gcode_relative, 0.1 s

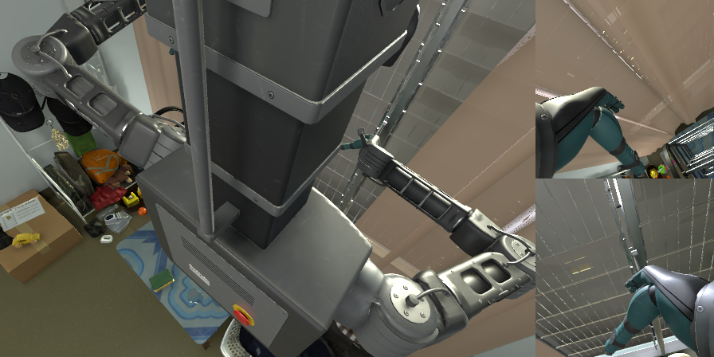R 578 25 1159, 31 71 -64, 92 -39 1, 96, tips 15 -12 123, 21 106 124, 5 102 126, -14 108 122. L 401 607 1312, -14 17 -98, -99 6 15, 96, tips 15 12 123, 21 -106 124, 4 -106 125, -13 -107 122. Base. Camera -206 -127 1794, 56 32 -77, 61 -79 11

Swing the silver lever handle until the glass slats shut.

T1 G91 G1 X-1.6 Y0.2 Z1.3 A0.3 B0.2 C0.1 S96.0
T1 M100 (middle) -0.9 1.0 -0.7
T2 G91 G1 X-0.7 Y1.6 Z-1.3
